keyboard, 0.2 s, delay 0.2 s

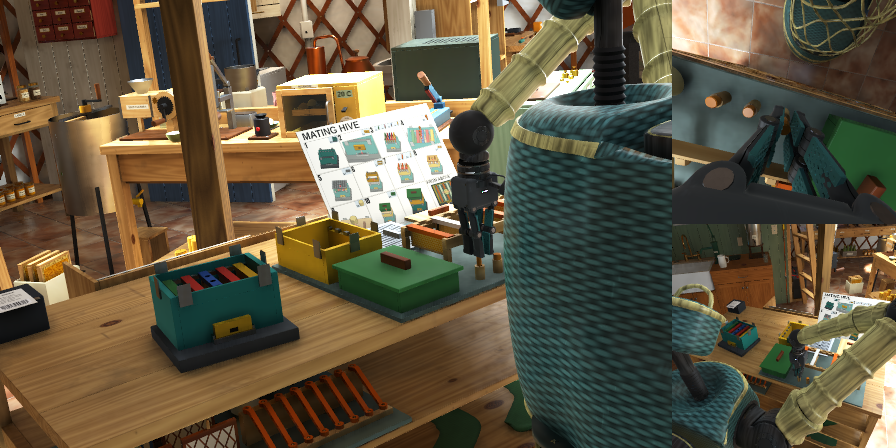R 227 573 1711, 0 100 0, -82 0 -57, 11. Base. Camera 654, -3 28 96, 99 10 0

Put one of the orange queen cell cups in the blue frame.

> a32 r30 s8 e1 x4
